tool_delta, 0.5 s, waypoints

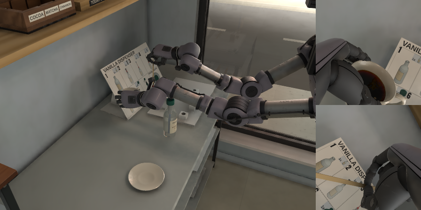R -27 624 1286, -45 76 47, -82 -56 13, 0, tips 15 37 109, 21 51 109, 5 45 65, -12 42 58, -28 39 53. L -128 698 1102, -6 51 86, 100 3 5, 86, tips 14 4 125, 25 -99 126, 5 -94 126, -15 -91 121, -37 -90 109. Base. Camera 1694, 0 57 82, 100 0 0

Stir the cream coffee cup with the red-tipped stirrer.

R524574433467492475501t501506496i500499500m500500500r500499501l500499501 L501499499500500500485t501485502i505509502m498513499r500500500l500500500 B500500500
